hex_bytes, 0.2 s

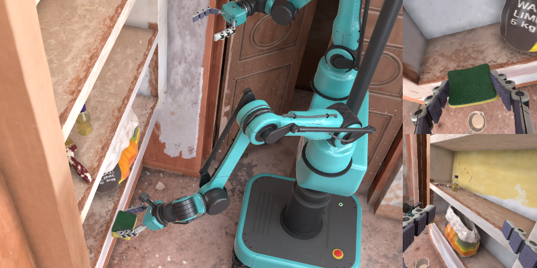R 76 1211 1504, -81 7 -59, -58 4 81, 116. L -160 1594 950, -75 64 17, 22 0 98, 75. Camera 2373, 4 76 65, 100 -6 0

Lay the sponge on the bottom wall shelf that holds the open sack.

7F77FD8008008008000017FC7FF8058008008005CB
